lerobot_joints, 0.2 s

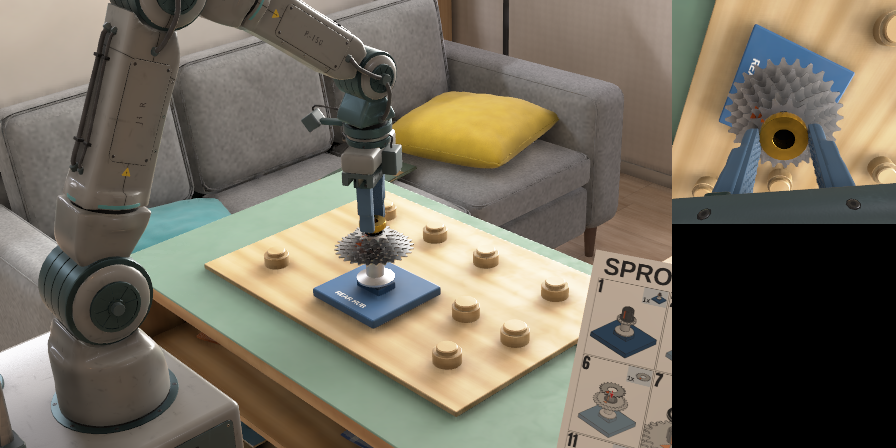R joints 4 16 2 112 0 52 -122, 500 -19 148, 0 0 -100, 86 50 1, 39. Torso joints 530. Base. Camera -430 -1120 850, 55 71 -44, 77 -64 -6
{"j1.pos": 4.5, "j2.pos": 15.8, "j3.pos": 2.1, "j4.pos": 112.0, "j5.pos": -0.4, "j6.pos": 52.0, "j7.pos": -122.3, "grip.pos": 35, "t1.pos": 529.9, "forward.pos": 0.0, "left.pos": 0.0, "turn_left.pos": 0.0}

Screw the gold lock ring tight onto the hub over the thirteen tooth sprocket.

{"j1.pos": 4.5, "j2.pos": 16.0, "j3.pos": 2.1, "j4.pos": 112.1, "j5.pos": -0.4, "j6.pos": 51.7, "j7.pos": -122.3, "grip.pos": 26, "t1.pos": 529.9, "forward.pos": 0.0, "left.pos": 0.0, "turn_left.pos": 0.0}
